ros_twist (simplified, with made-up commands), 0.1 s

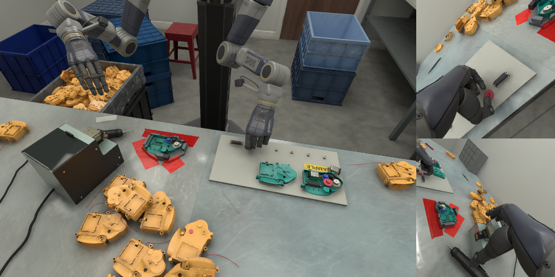R 513 -240 193, 24 24 -94, 66 67 34, 96, tips 15 -12 123, 21 106 124, 4 106 125, -13 107 122, -28 104 102. L 484 237 14, 0 -1 -100, -98 18 0, 8, tips 18 -31 106, 18 -63 108, 7 -43 74, -10 -40 66, -22 -39 60. Base. Camera 1067 217 611, -69 -15 -71, -22 98 0

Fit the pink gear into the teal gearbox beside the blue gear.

right_twist: {linear: {x: 0.000, y: 0.000, z: 0.000}, angular: {x: 0.00, y: 0.00, z: 0.00}}
right_gripper: {position: 0.096}
right_thumb: {thumb_x: 0.000, thumb_y: 0.000, thumb_z: 0.000}
right_index: {index_x: 0.000, index_y: 0.000, index_z: 0.000}
right_middle: {middle_x: 0.000, middle_y: 0.000, middle_z: 0.000}
right_ring: {ring_x: 0.000, ring_y: 0.000, ring_z: 0.000}
right_little: {little_x: 0.000, little_y: 0.000, little_z: 0.000}
left_twist: {linear: {x: 0.003, y: 0.008, z: -0.015}, angular: {x: 0.00, y: 0.00, z: 0.00}}
left_gripper: {position: 0.008}
left_thumb: {thumb_x: 0.000, thumb_y: 0.000, thumb_z: 0.000}
left_index: {index_x: 0.000, index_y: 0.000, index_z: 0.000}
left_middle: {middle_x: 0.000, middle_y: 0.000, middle_z: 0.000}
left_ring: {ring_x: 0.000, ring_y: 0.000, ring_z: 0.000}
left_little: {little_x: 0.000, little_y: 0.000, little_z: 0.000}
cmd_vel: {linear: {x: 0.000, y: 0.000}, angular: {z: 0.00}}
